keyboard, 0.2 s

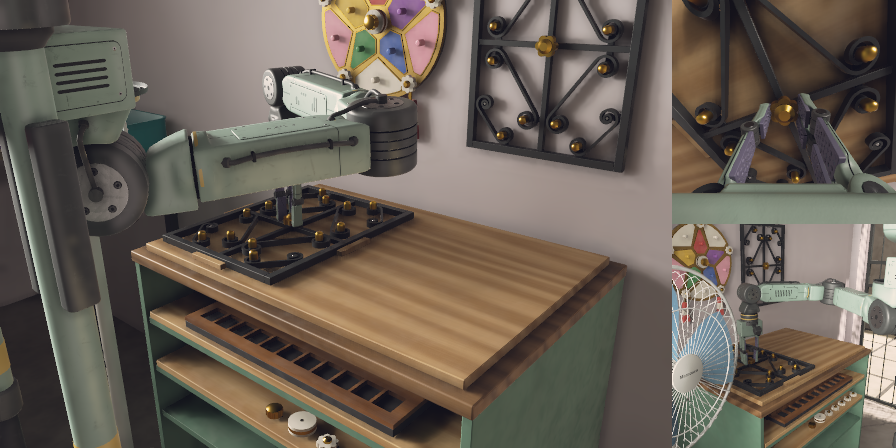R -93 428 1181, 0 100 0, -45 0 89, 33. Base. Camera 477, -1 36 93, 100 2 0

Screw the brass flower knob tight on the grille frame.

> x9
